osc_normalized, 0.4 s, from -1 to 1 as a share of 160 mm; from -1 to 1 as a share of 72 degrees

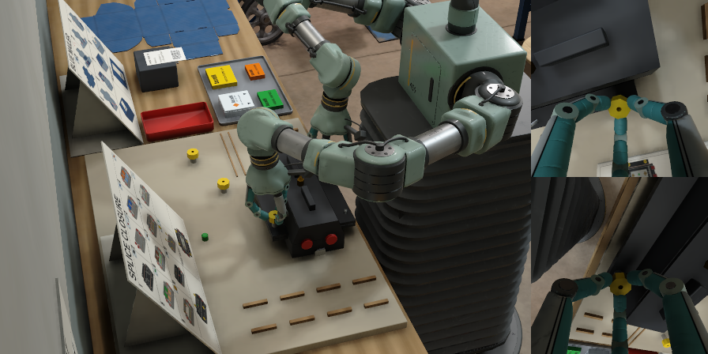R 336 3 106, 11 0 -99, 99 -4 11, 24, tips 0 -19 146, 19 9 146, -17 10 146. L 506 161 106, -11 0 -99, -20 98 2, 23, tips 0 20 146, 17 -12 146, -17 -8 145. Base. Camera 845 1470 1291, -19 -76 -62, -97 26 -2

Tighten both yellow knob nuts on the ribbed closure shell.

[0.001, -0.002, -0.001, 0.077, -0.002, -0.687, 0.88, 0.000, 0.010, -0.004, -0.017, 0.001, -0.007, 0.010, -0.009, -0.005, 0.004, 0.002, 0.000, -0.073, -0.002, -0.643, 0.88, 0.000, 0.000, 0.000, -0.001, 0.008, -0.003, 0.007, -0.005, -0.004, 0.000, 0.000, 0.000]
